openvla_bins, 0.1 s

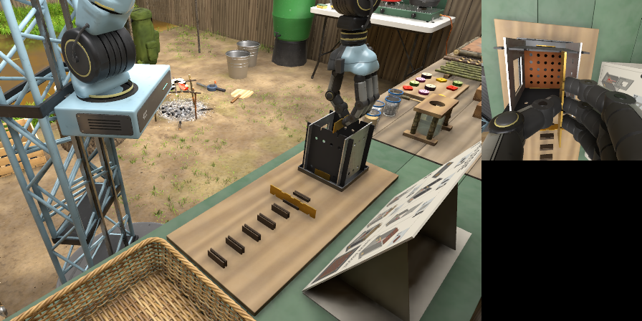R 280 -121 913, 9 88 47, 72 27 -64, 0, tips 0 -11 175, 30 9 178, 0 9 177, -30 9 178. Camera 610, 1 -84 -55

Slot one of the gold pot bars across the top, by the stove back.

130 128 130 128 128 128 0 128 128 128 128 128 128 128 128 128 128 128 128
